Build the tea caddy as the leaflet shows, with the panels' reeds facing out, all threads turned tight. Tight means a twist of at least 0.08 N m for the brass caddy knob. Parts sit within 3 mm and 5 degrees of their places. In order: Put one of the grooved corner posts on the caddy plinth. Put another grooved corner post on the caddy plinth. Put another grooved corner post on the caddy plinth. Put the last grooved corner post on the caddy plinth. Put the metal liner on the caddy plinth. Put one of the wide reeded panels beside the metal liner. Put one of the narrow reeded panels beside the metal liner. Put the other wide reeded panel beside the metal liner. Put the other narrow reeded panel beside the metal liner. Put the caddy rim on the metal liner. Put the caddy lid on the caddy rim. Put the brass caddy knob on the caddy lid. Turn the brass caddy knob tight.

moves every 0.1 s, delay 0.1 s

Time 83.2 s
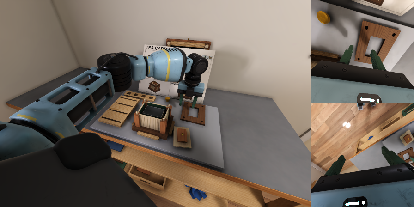C540 R576541254500600500424500565110e612507189 L543604365499600500594501467052e472543337 E540539

L499506500500500500500
hold
L500500500
hold
L500502500
L500505501
L500509501
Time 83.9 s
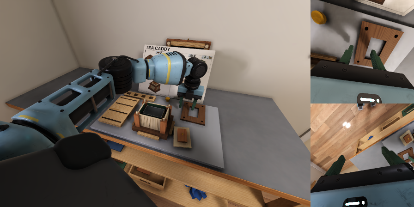C540 R576541254500600500424500565110e612507189 L543606365499600500594501466052e472544337 E540539

L500512500
L500511500e501503500
L500508500
L500504500500500500460
L500502500500500500460
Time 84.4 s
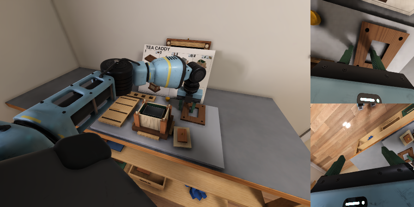C540 R576541254500600500424500565110e612507189 L543611365499600500594501466051e472546337 E540539

L500500500500500500460
L500500500500500500490
L500494500500500500490
L500484500500500500490
L497469498500497500500
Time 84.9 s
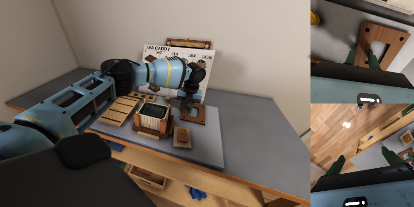C540 R576541254500600500424500565110e612507189 L543610365499600500594501466033e472544337 E540539

L491456494500492500500e487476503
L481447487500482500500e473469504
Re500499500 L469446478500470500500e461470505
L461453473500462500500e454475504
L457468469499458500500e452482502
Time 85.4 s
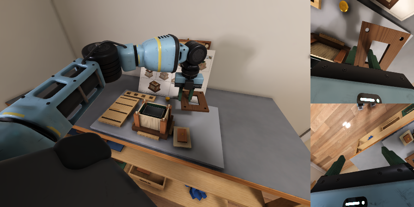C540 R576541254500600500424500565110e612507189 L533584358500600501600500501033e455530340 E540539

L456478469499457500500e452484499
L454490468499456500500e453490497
L454497467499455500500e452496495
L456501468499457500500e455499493
L460501472499461500500
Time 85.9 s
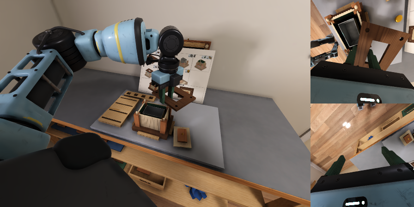C540 R576541254500600500424500565110e612507189 L509576341500600501567499574033e429525338 E540539

L471508479499471501500
L482514487499482501500
L492517495499491500500
L498516499
L500510499
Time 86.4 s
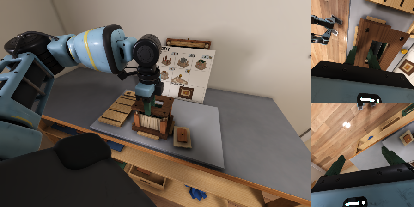C540 R576541254500600500424500565110e612507189 L497582333500600499534501594033e420529336 E540539

hold
L500500500
hold
hold
L500501500
L501502500500499500500
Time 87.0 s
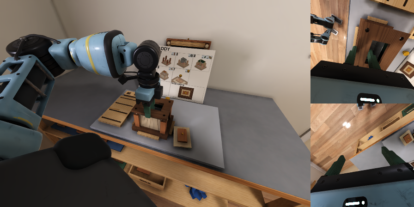C540 R576541254500600500424500565110e612507189 L497584333500600499534501594033e420530336 E540539

L501503500
L500505500
L500506500
L500505500
L500505500
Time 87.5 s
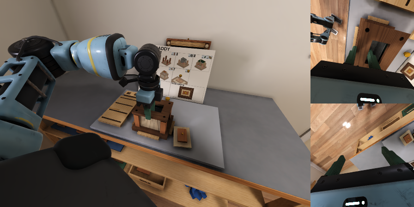C540 R576541254500600500424500565110e612507189 L497586333500600499533501594033e420531337 E540539

L500505500
L500504500
hold
hold
L500500500500500500513
hold
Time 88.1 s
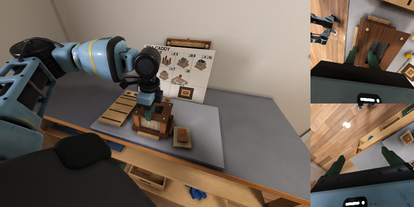C540 R576541254500600500424500565110e612507189 L497588333500600499533501594033e420531337 E540539

hold
hold
L500499500
L500494500
L502489500500500500536
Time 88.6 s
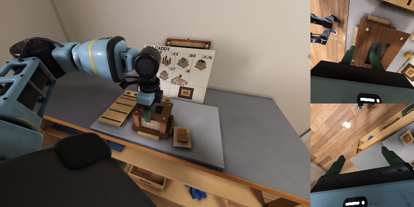C540 R576541254500600500424500565110e612507189 L497587333500600499533501594046e420531337 E540539

L509486498500499500500e509488500
L520487495500497500500e520487503
L536493490500494500500e538489506
L550498486500491500500e552488506
L556501484500491500500e558489503
